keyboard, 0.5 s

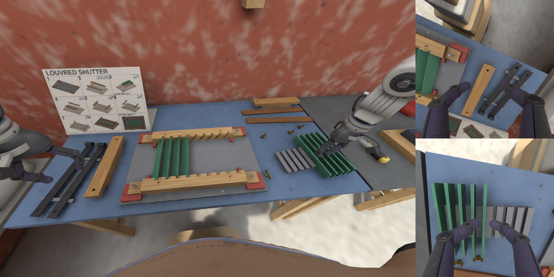R 448 442 302, 0 100 0, -98 0 -21, 18, tips 0 -18 146, 0 17 147. L -388 341 172, 0 100 0, -85 0 -52, 53, tips 0 35 146, 0 -35 146. Base. Camera 529, 0 76 65, 100 0 0

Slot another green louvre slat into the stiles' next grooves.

R> f17 x1
